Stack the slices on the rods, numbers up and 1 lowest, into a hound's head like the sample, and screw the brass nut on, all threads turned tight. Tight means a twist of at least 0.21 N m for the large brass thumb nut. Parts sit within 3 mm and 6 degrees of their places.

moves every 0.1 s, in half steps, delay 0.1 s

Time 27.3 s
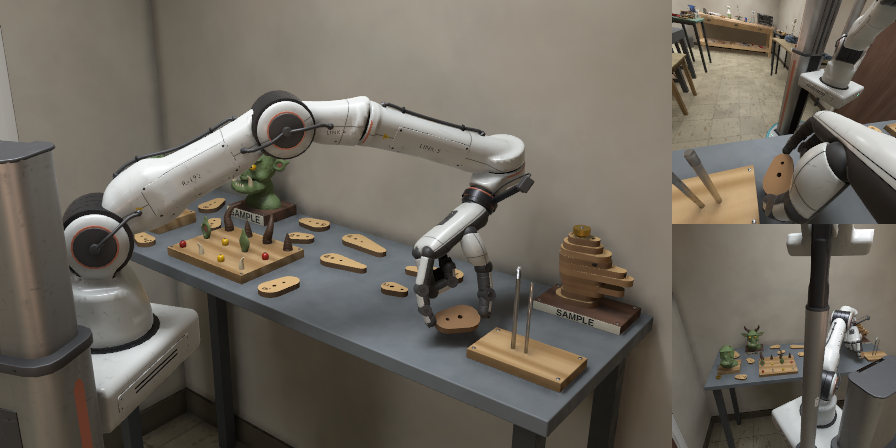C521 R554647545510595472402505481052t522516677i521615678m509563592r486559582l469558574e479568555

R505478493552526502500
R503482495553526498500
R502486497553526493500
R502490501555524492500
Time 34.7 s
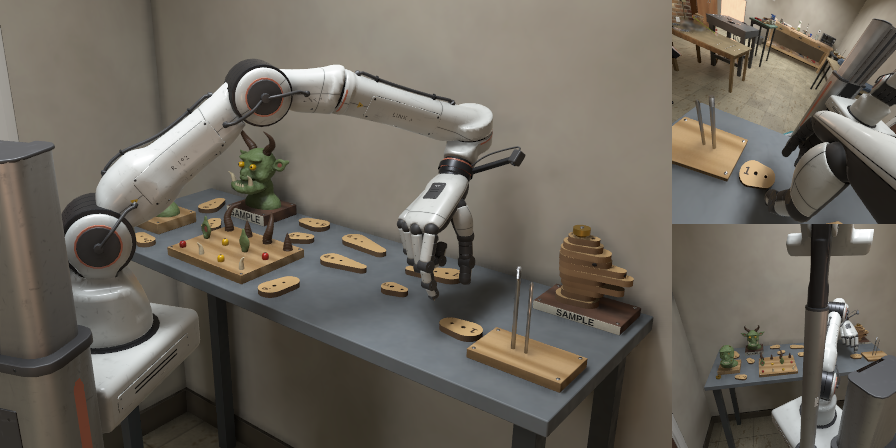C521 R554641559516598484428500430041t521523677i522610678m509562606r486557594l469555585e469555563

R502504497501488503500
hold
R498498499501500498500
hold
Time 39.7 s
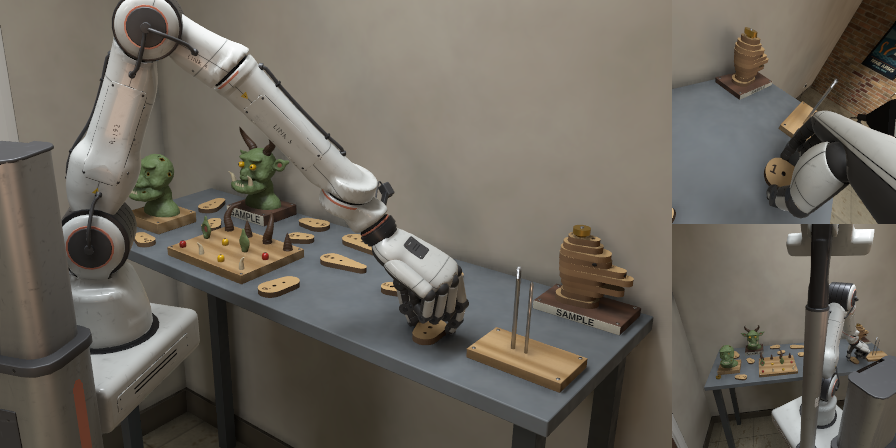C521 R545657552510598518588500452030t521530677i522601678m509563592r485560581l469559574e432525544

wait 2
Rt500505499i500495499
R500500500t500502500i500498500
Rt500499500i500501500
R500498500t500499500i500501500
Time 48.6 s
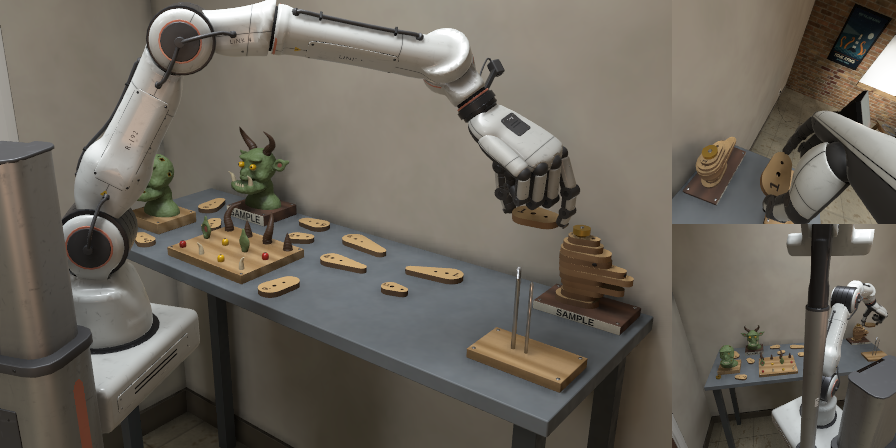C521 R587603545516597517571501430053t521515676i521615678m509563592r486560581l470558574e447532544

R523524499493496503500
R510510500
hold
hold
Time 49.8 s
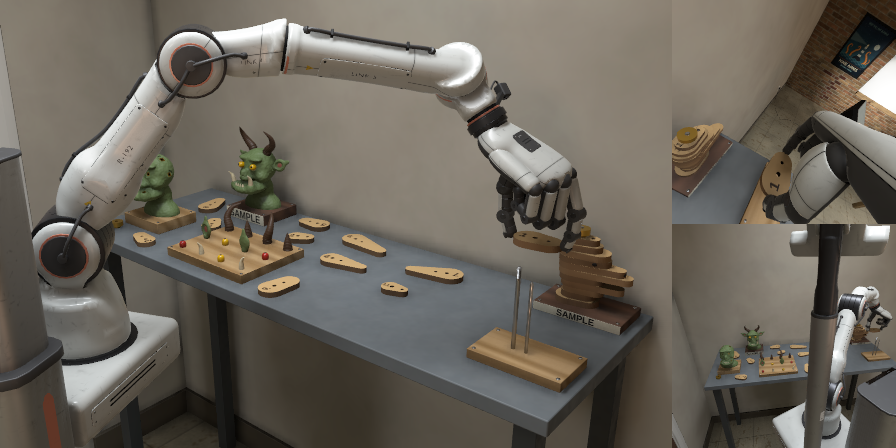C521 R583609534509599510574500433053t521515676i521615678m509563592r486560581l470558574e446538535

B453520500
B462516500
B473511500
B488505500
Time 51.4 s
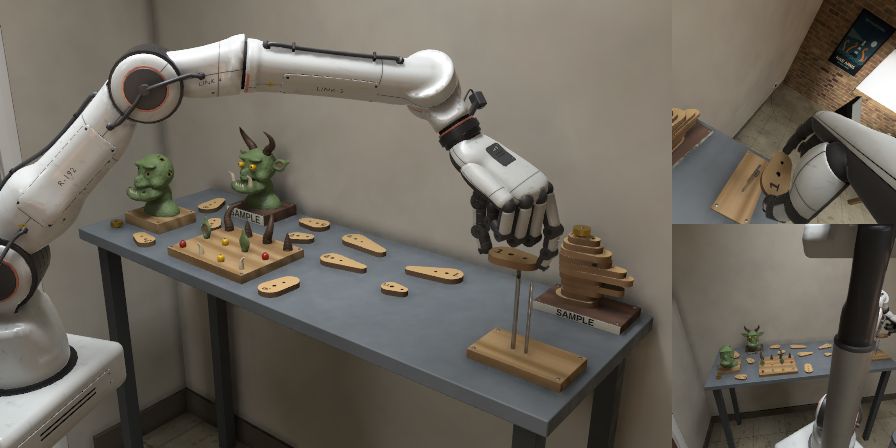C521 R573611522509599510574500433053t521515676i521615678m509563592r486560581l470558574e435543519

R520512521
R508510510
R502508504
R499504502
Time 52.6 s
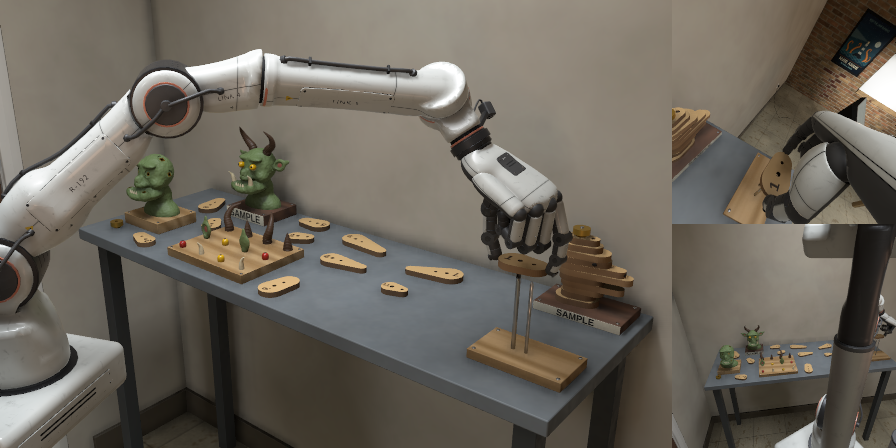C521 R577615527509599511575500434053t521515676i521615678m509563592r486560581l470558574e441549521

R497514501
R497522501
R498526499
R498532499
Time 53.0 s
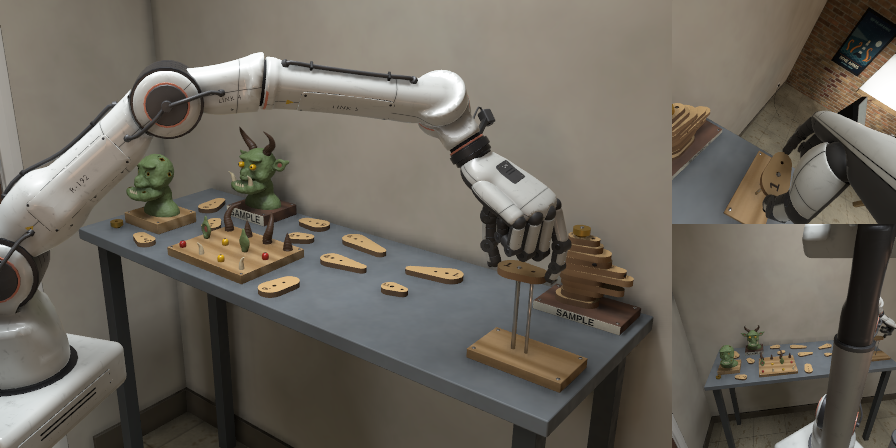C521 R577619527509599511575500434053t521515676i521615678m509563592r486560581l470558574e441550521

R497538498501500498500
R495546497508500491500
R493554495519500484500
R492562494522500479500
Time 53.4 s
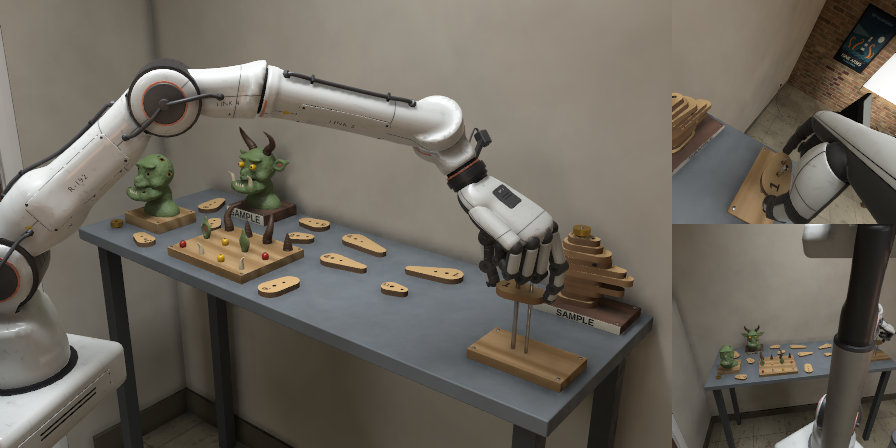C521 R577631527515597517575500434053t521515676i521615678m509563592r486560581l470558574e439547519

R492570494521502480500
R492574497515500489500
R497568498
R497550501
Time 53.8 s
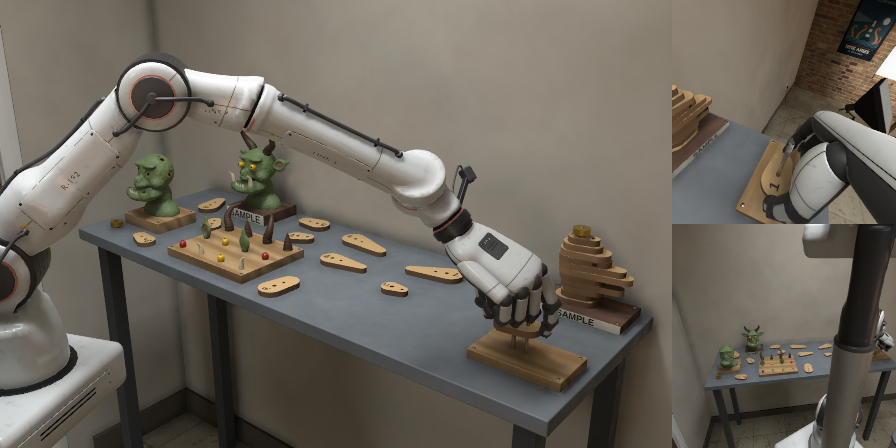C521 R577646526523593527575500434053t521515677i521615678m509563592r486560581l470558574e439547517

R497534501
R497518501
R497512501
R497506501
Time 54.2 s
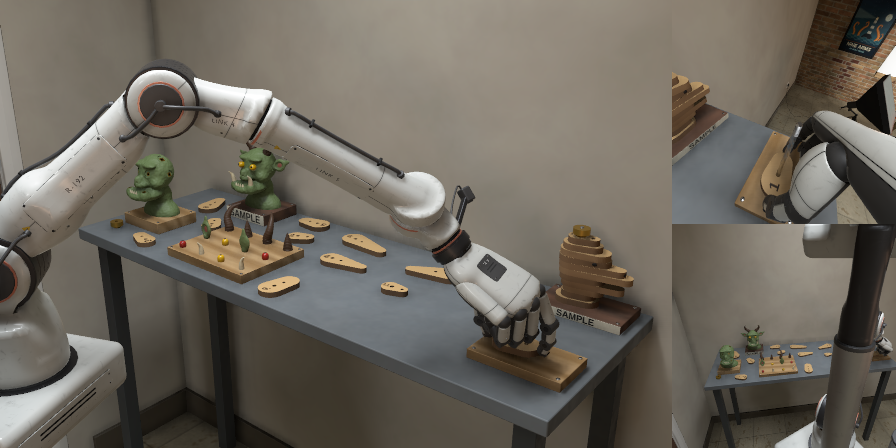C521 R577652526523593527575500434053t521515677i521615678m509563592r486560581l470558574e441549517

hold
hold
R499496502t501505500i501495500
Rt500502500i500498500
R497496501t500499500i500501500
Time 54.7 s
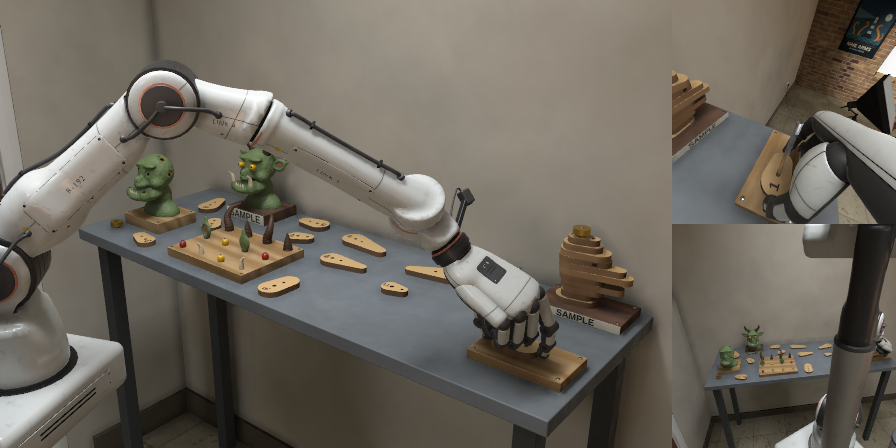C521 R577652527523593527575500434053t521515677i521615678m509563592r486560581l470558574e441549517

R497494498t500498500i500501500
R490488490t500498500i500502500
R480482479t500497500i500502500
R470476470t500494500i500507500m500499505r500499503l500499502
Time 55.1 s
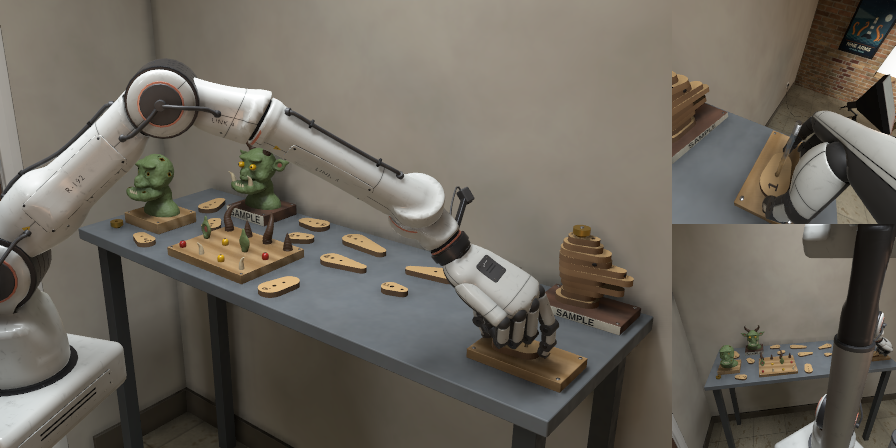C521 R575651525523593527575500434056t521513677i521617678m509563592r486560581l470558574e439547517

R465468463i500507500m500499508
R460448460501500498500m500500508r500498508l501498507
R459426464505498496500m500500507l500499505
R460402480511498491500m500499505r500499506l500500504
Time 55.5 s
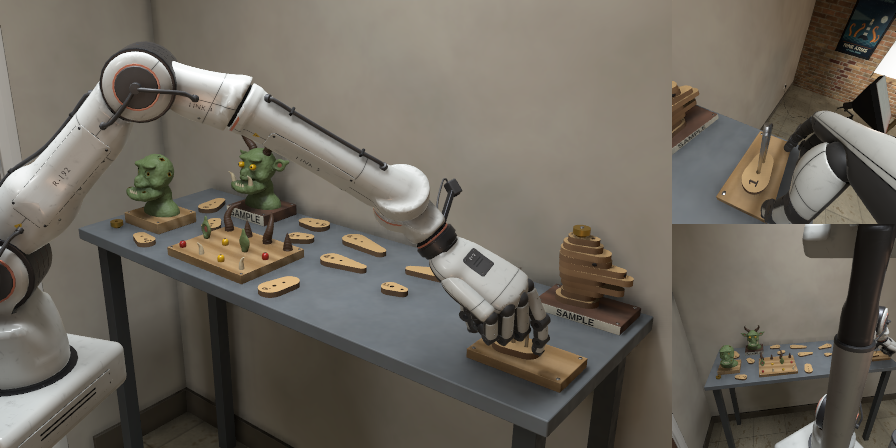C521 R568642518525593528575500434064t521508677i521624678m509563600r486558588l470556579e429538513

R461388500516496487500m500499504l500500502
R461382522520494485500m500500502r500500503l501500502
R460390540524494483500l501500502
R455404561525492481500l501500502
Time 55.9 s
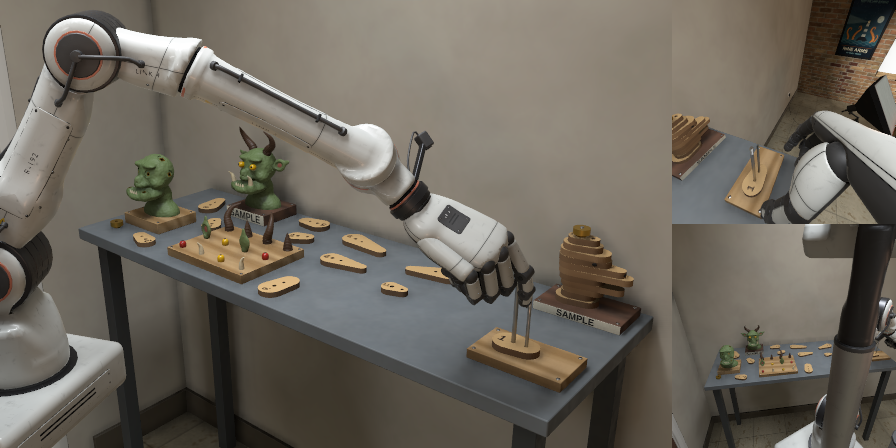C521 R560618519534585540577499436064t521508677i521624678m509562605r486557593l470556583e411528511

R449420574524492483500l500499502
R444434588524492483500
R443448597522492486500
R444462595516492491500
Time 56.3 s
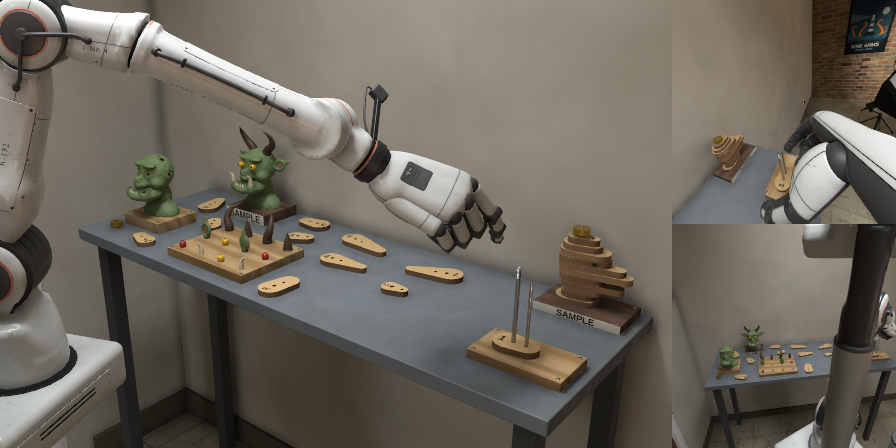C521 R550601536543571556580499440064t521508677i521624678m509562605r486557593l470555585e395522512

R451470588509492497500
R459478581504492501500
R462482576502492501500
R459488576500492500500
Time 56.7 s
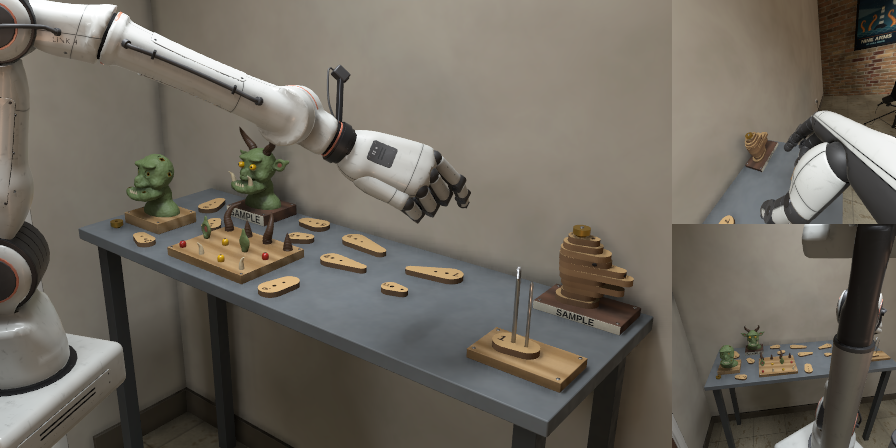C521 R541595552542567561582500443064t521508677i521624678m509562605r486557593l469555585e388521513

R455490579500492500500
R452492586502492501500
R450494594502492501500
R443500604500492500500
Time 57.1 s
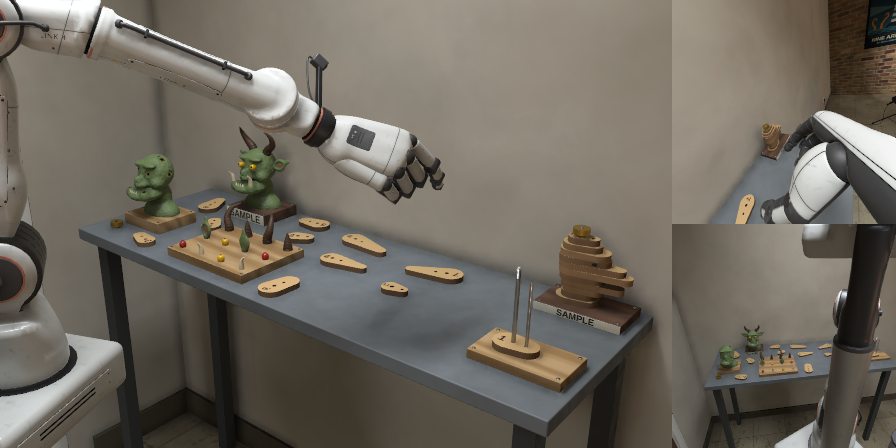C521 R532593568539567563585500448064t521508677i521624678m509562605r486557593l469555585e383521513

R438502610500490500500
R437506612502488501500
R435512611502488501500
R437518609500490500500
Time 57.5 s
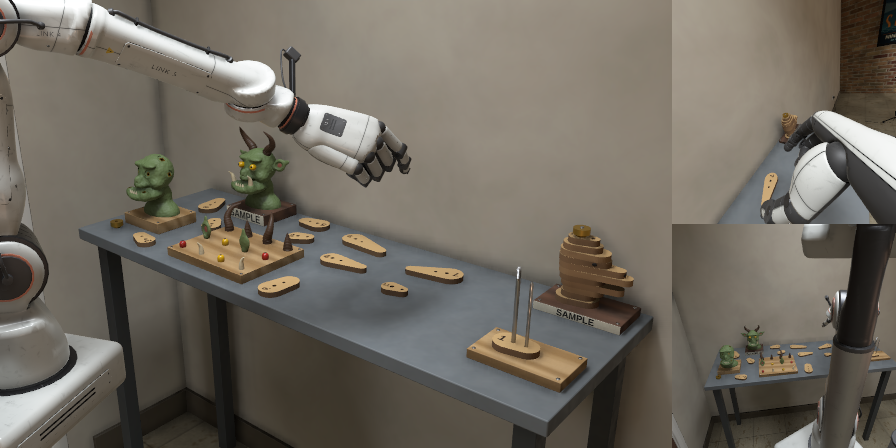C521 R517593595535567566589500454064t521508677i521624678m509562605r486557593l469555585e381521514

R439522609499490502500
R440528607499490502500
R442534605495490504500
R444540605485490507500
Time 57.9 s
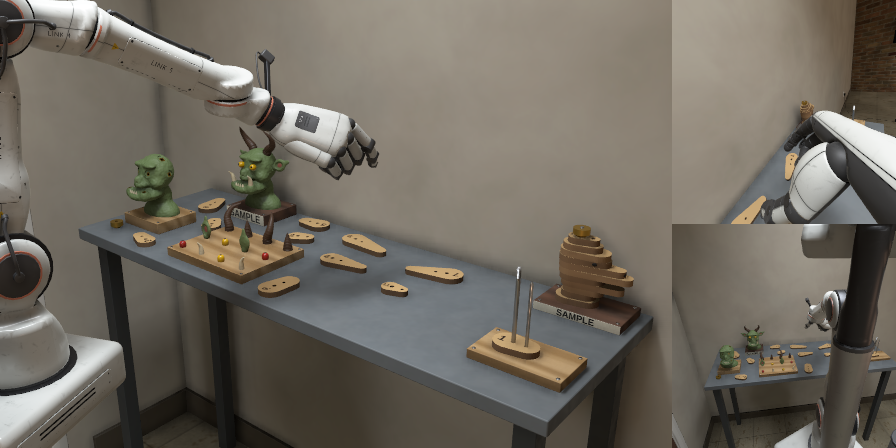C521 R503599619530568566591499459064t521508677i521624678m509562605r486557593l469555585e385521520

R447546602475490512500
R449556601465490515500
R456566596460492516500
R459576588460492516500
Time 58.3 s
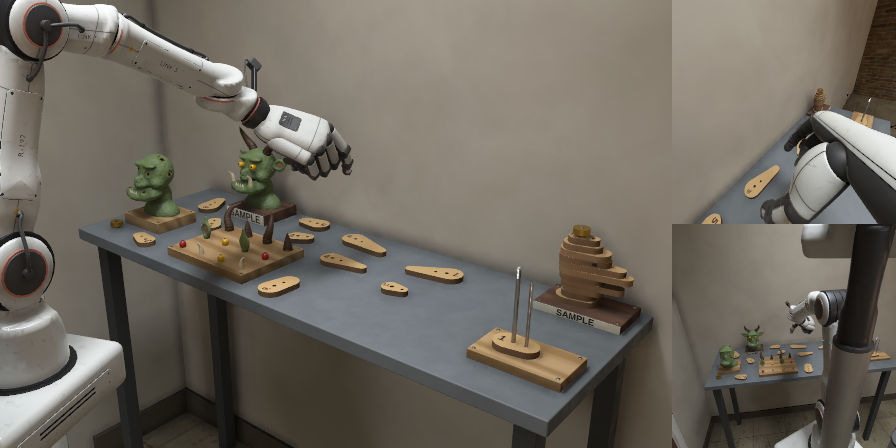C521 R493609638522581554593499464064t521508677i521624678m509562605r486557593l469555585e391524532

R463584581460492516500
R470588572462492513500
R474592565465494512500
R481582548474496509500
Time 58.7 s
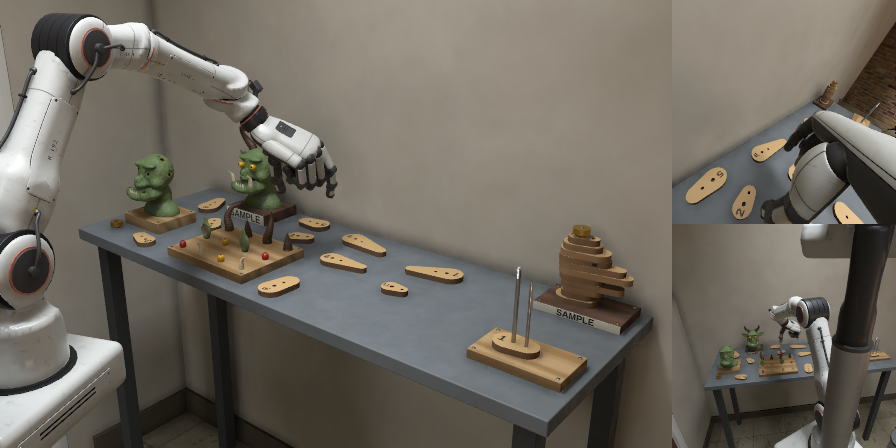C521 R483631657508597524595500469064t521508677i521624678m509562605r486557593l469555585e401541562

R490566532485496504500
R496546519494498501500
R499532512
R501516506
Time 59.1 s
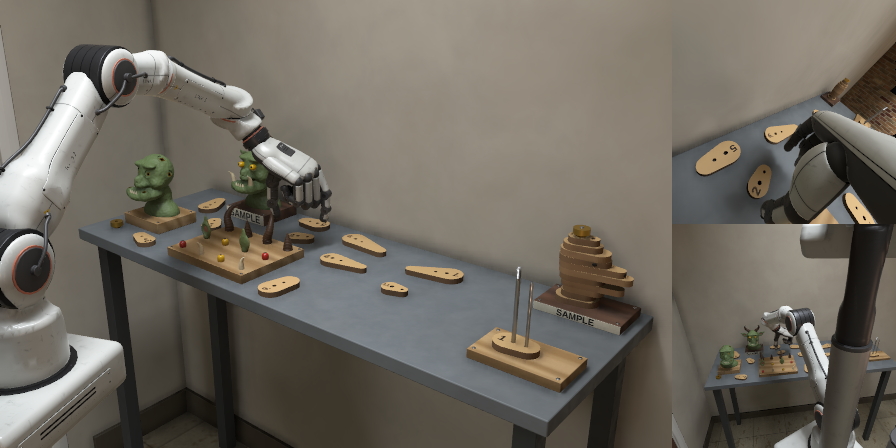C521 R481644663504599513596500471064t521508677i521624678m509562605r486557593l469555585e403549570

R500502500502498501500
hold
R499498497500500500500
hold
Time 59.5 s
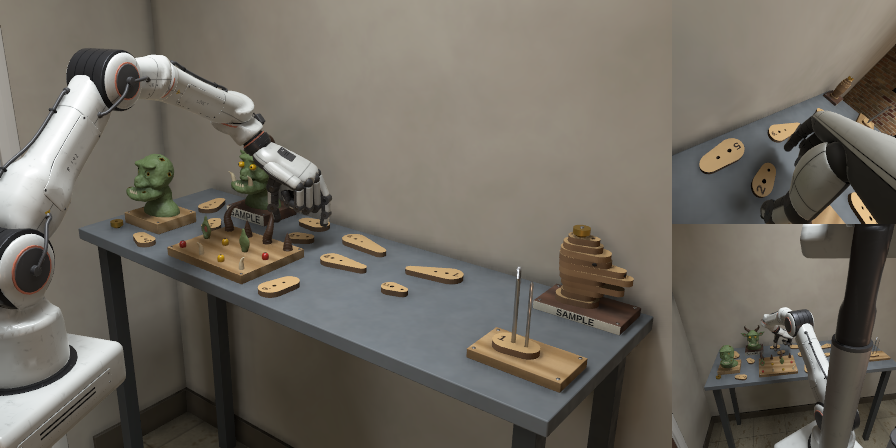C521 R481646664504599513596500471064t521508677i521624678m509562605r486557593l469555585e404550571

hold
hold
hold
R501498498
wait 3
R500514507501500498500t500505500i500494500
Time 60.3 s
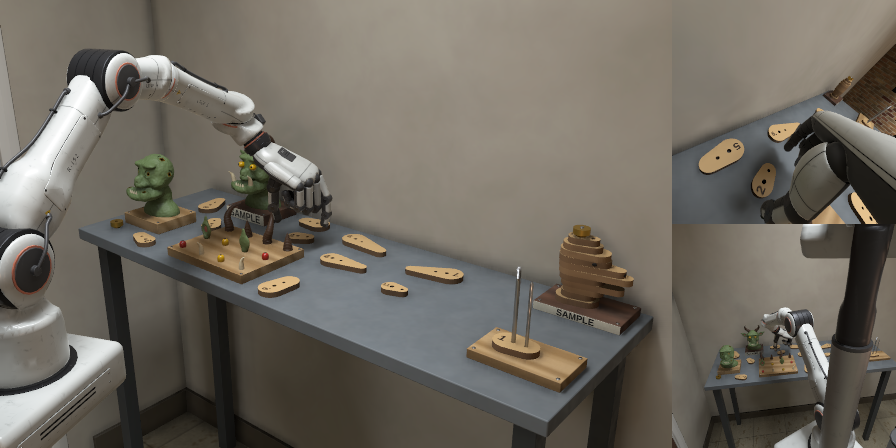C521 R481646664504599513596500471064t521508677i521624678m509562605r486557593l469555585e404551571

R500532514499500497500
R498540513499500497500t500505500i500494500
R500534507t500505500i500496500
R500526500
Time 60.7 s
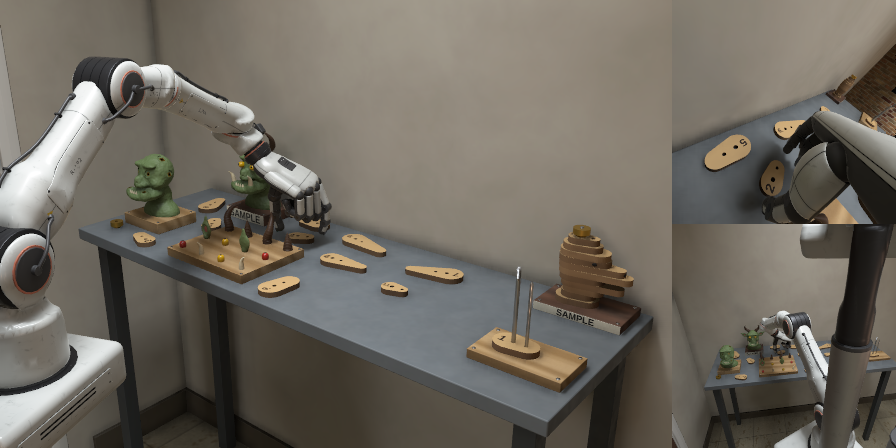C521 R481654667505599513596498471055t521514677i521617678m509562605r486557593l469555585e405555575

R498520499t500503500i500496500m500500499r500500499l501500499
R498510499i500500501m499500500r500500501l501500500
R498506499i500501500m500500501r500500501
Rm500500501
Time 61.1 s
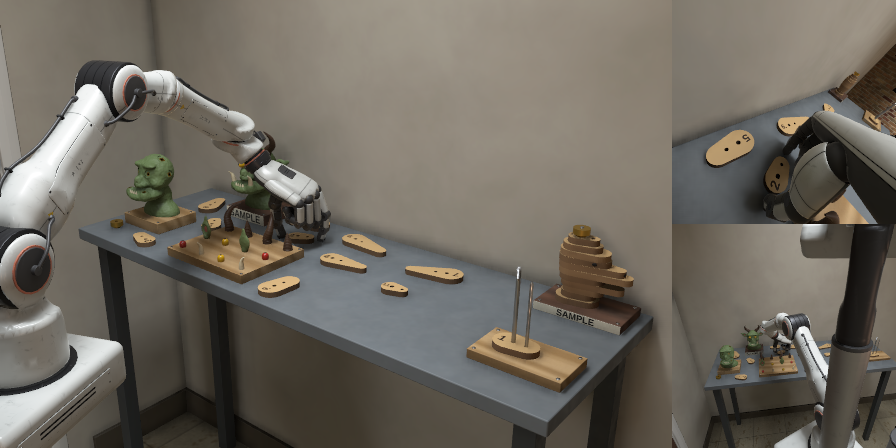C521 R481657667505599513596499471051t521517677i521616678m509562606r486557594l470555585e405556575

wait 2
R499500497t500506500i500494500
Rt500511500i500489500
Rt500512500i500488500
Rt500511500i500488500
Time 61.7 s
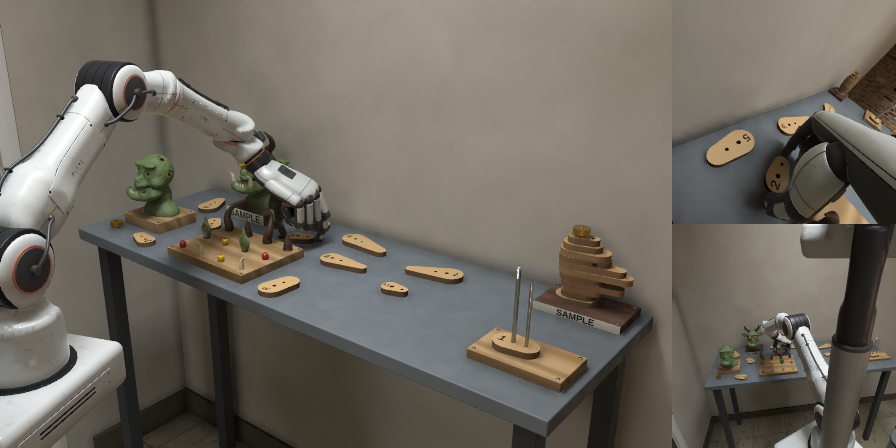C521 R481657667505599513596499471041t521522677i521608678m509562606r486557594l470555585e405556575

R501500498t501500500i500499500
Rt501504499i501496499m500500497r500500497l500501498
Rt501505499i501495499m500499495r500500496l501500496
R499500497t501508499i501493499r500500496l501500496
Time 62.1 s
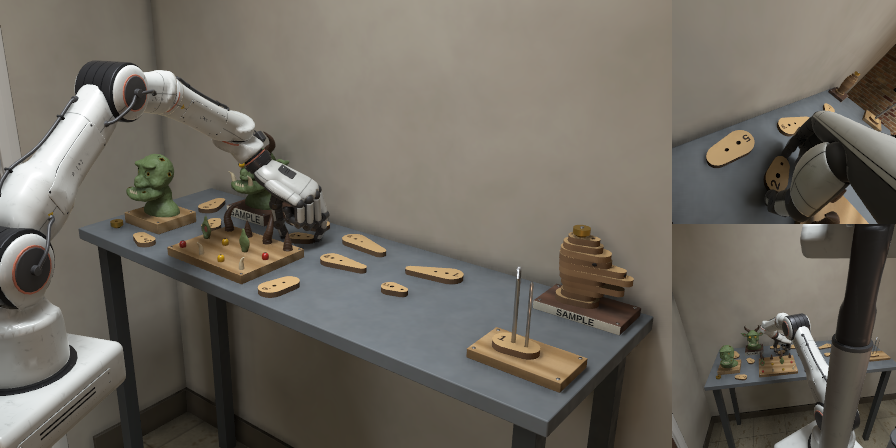C521 R481657667505599513596499471040t521523677i521606678m509562603r486557591l470556583e405556575

R499496497m500500495r500500496l501501496
R499484497m500500495r500500496l500501496
R499466497m500500496r500500496
R501448496501502498500m500500496r499501496l500501497
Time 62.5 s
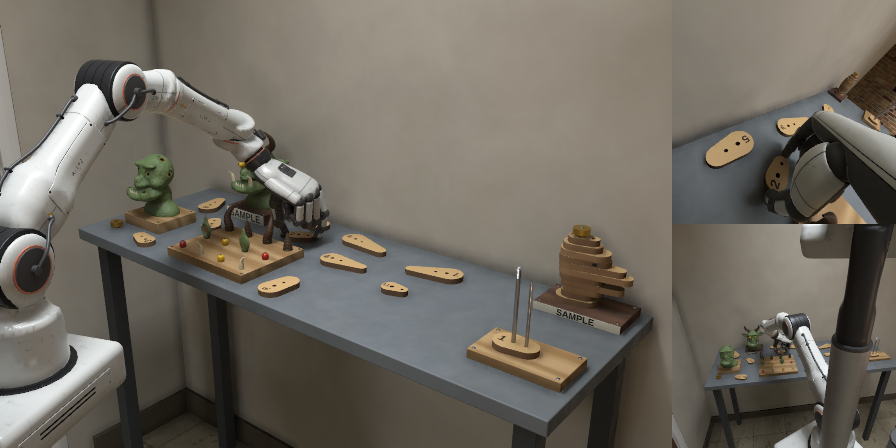C521 R481655667505599513596499471039t521523676i522606678m509561597r486557587l470556578e405556575

R502438494506502499500
R502422487514502497500m500501497r499501497l500501498
R506404477523502494500
R507392469534502490500m500502498r500502498l500501498
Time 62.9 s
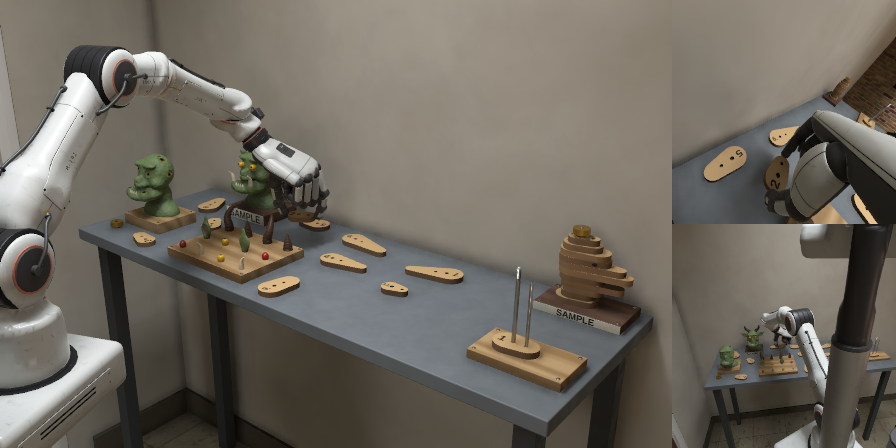C521 R482637665508597523595499469039t521523676i522606678m509562593r486558583l469558575e402545566

R509390462541504487500
R511388456546506486500
R515390450547506484500
R521400442546506483500
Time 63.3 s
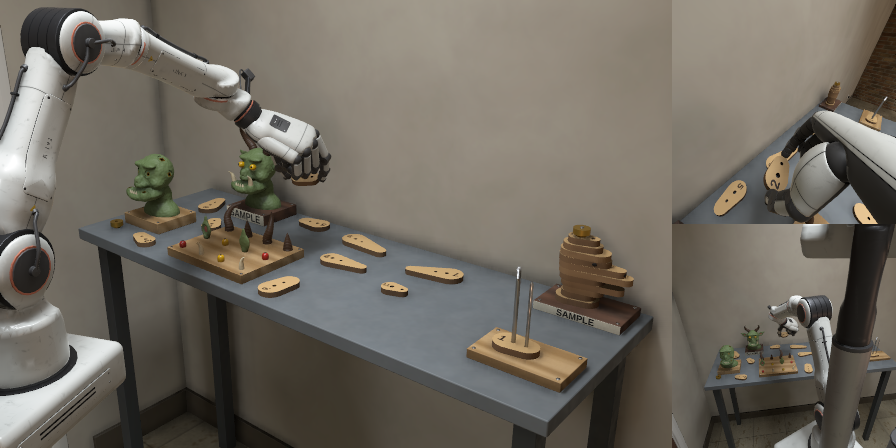C521 R486612657520582553594499466040t521523676i522606678m509564592r486559582l469559574e394529544

R523408435545506485500
R530416426539508486500
R539420415532510488500
R546428405522510493500
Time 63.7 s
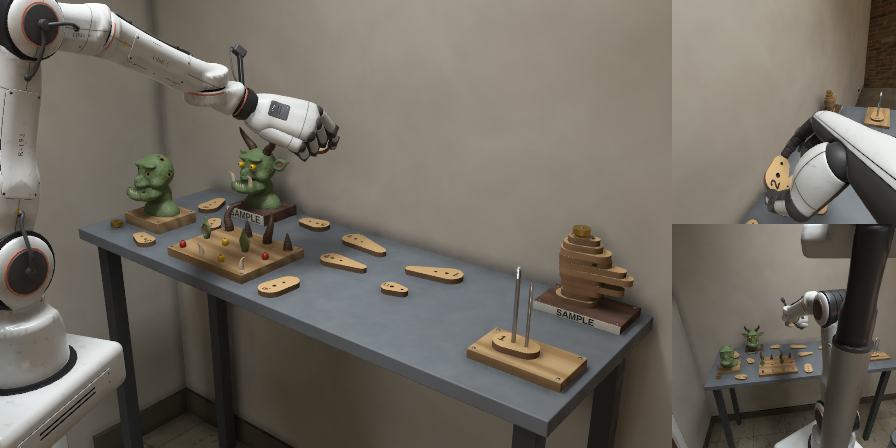C521 R492594645530563572593499462040t521523676i522606678m509564592r486559582l469559574e388523530

R549438400509508497500
R553448396501510498500
R556456391500510500500
R556466391500510500500
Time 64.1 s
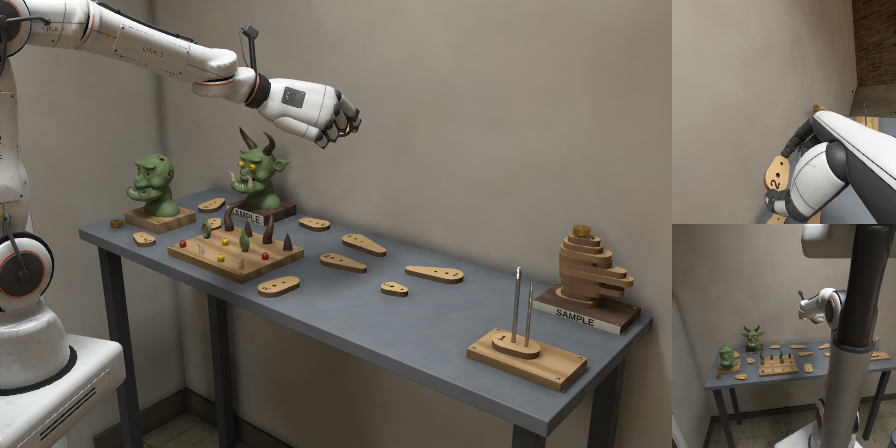C521 R503581623536557574590500456040t521523676i522606678m509564592r486559582l469559574e381521516

R559474387500510500500
R559480387498510499500
R559486387498512499500
R557492389500512500500
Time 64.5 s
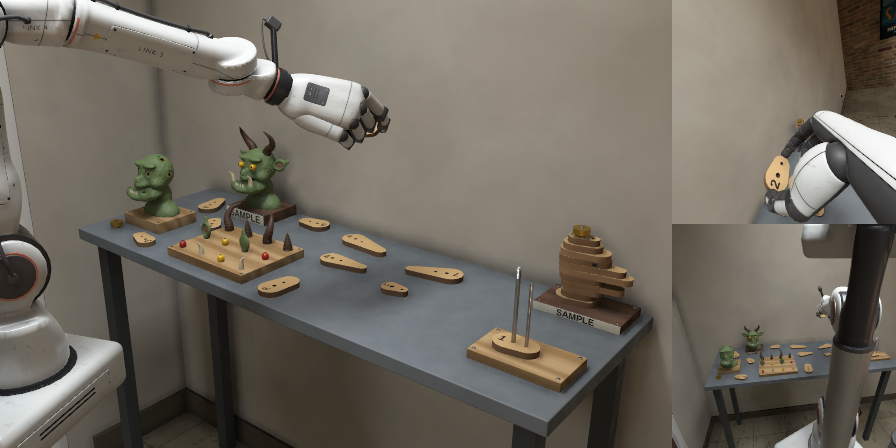C521 R516576598540557572587500451040t521523676i522606678m509564592r486559582l469559574e376520511

R559496387500510500500
R557500389498510499500
R552502397498510499500
R548504407498510503500
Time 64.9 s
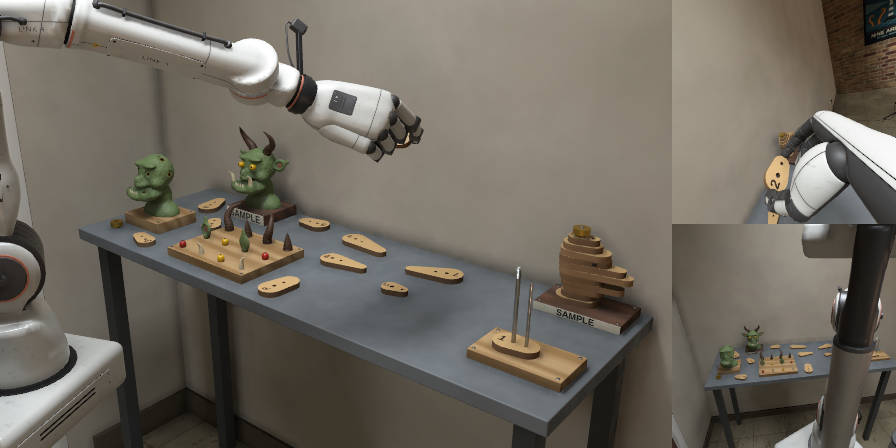C521 R530576572546557569583500445040t521523676i522606678m509564592r486559582l469559574e377520511

R546504413495508504500
R549508412486508510500
R557514401474508516500
R562520397466508525500
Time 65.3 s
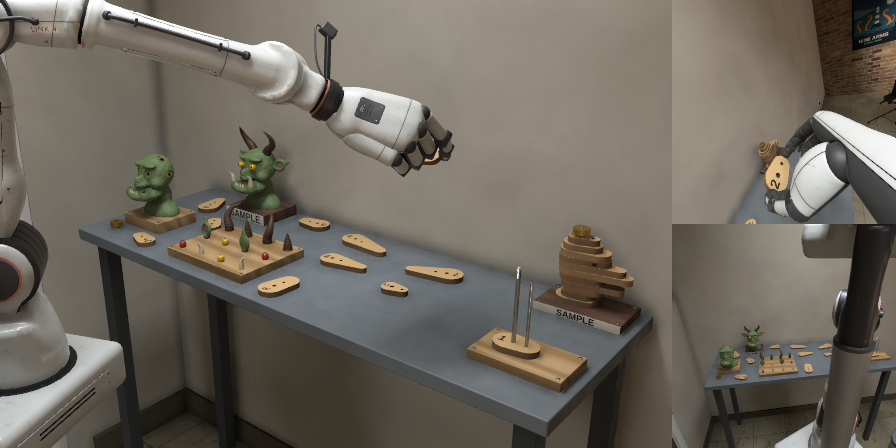C521 R542579551544567560580500440040t521523676i522606678m509564592r486559582l469559574e385521512

R563528398458508532500
R563538402454508534500
R562550407454508534500
R560562417457508531500
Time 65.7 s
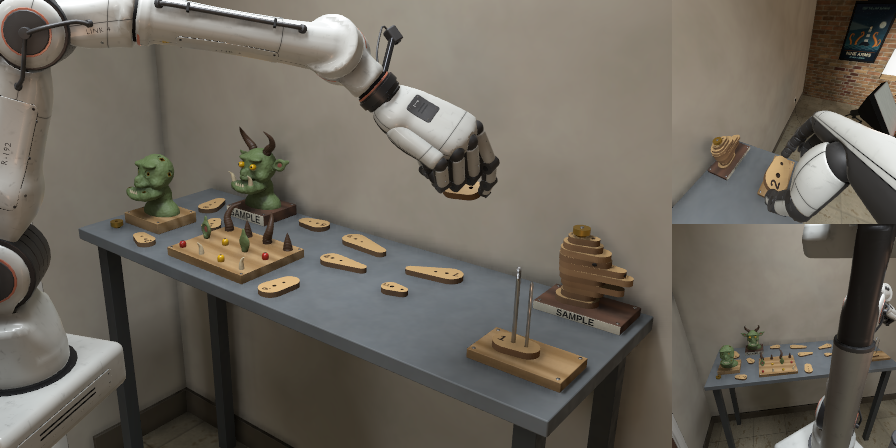C521 R554589528526590534577502437040t521523676i522606678m509564592r486559582l469559574e406526513

R557572428461506529500
R546570447471506521500
R537562465479504512500
R526546484488502506500
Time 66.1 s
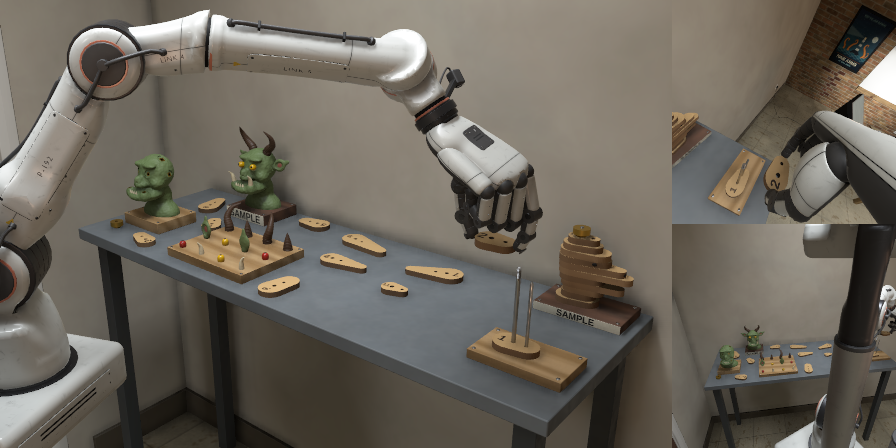C521 R564603515511598515575502434040t521523676i522606678m509564592r486559582l469559574e423534515

R520534499493502503500
R512518504
R504506505
hold
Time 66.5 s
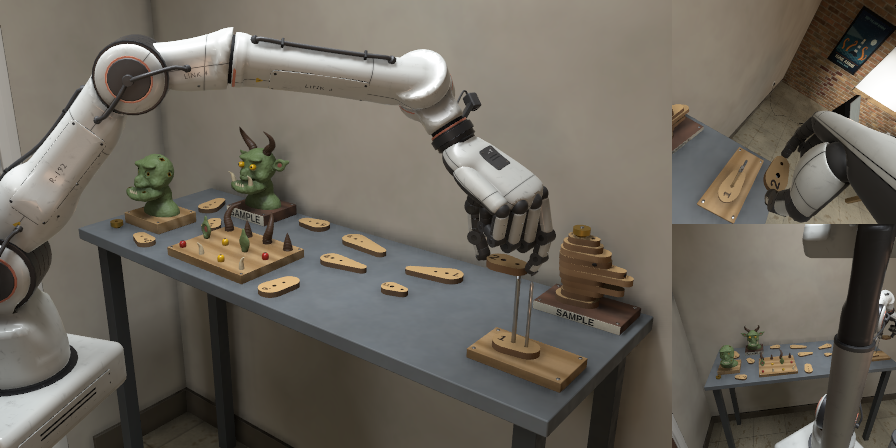C521 R568610514509599510574501433040t521523676i522606678m509564592r486559582l469559574e431540516

hold
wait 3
R496498502
hold
hold
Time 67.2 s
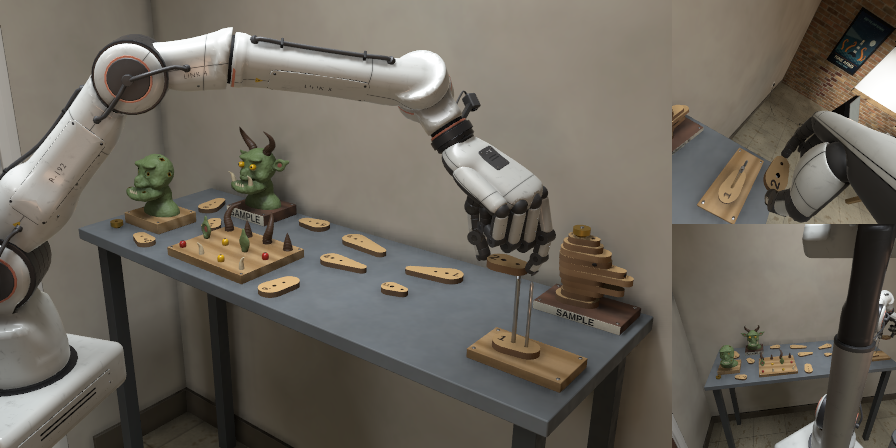C521 R567610514509599510574500433040t521523676i522606678m509564592r486559582l469559574e431540516

hold
R510498517
R525500534
R534506546
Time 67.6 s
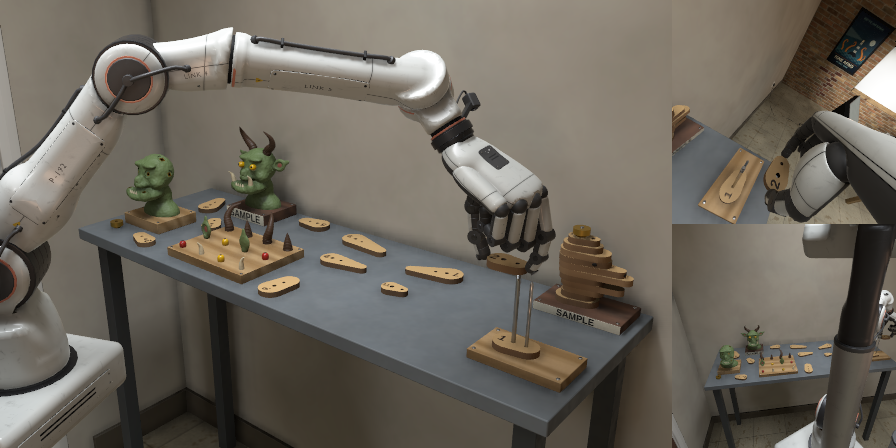C521 R568609516509599510574500433040t521523676i522606678m509564592r486559582l469559574e432540516

R537510548
R528510537501498498500
R515512525
R506510512
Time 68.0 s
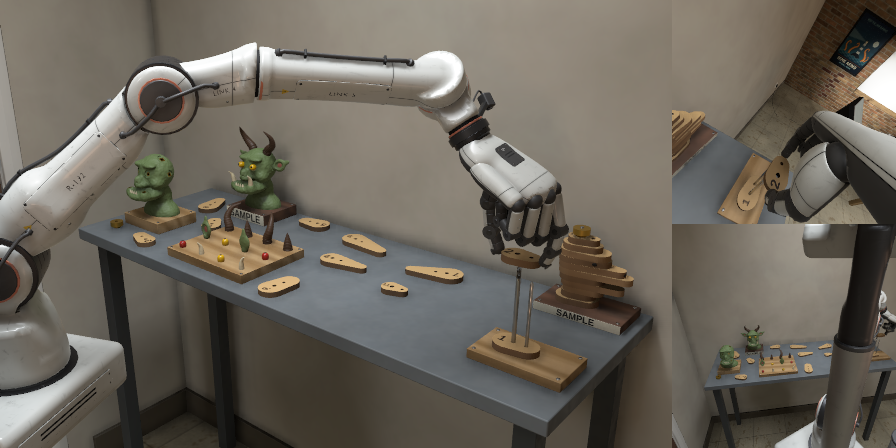C521 R576612526509599510575501434040t521523676i522606678m509564592r486559582l469559574e440549521

R502508504
R500504500
R498504499
R497504501
